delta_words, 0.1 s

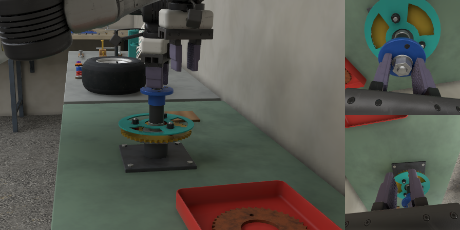R 27 147 908, 0 100 0, -96 0 -30, 23. L -31 220 1099, 0 100 0, 25 0 97, 36. Base. Camera 418, 1 27 96, 100 -3 0

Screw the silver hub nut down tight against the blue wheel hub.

R right 0 L ccw 26 B500500500
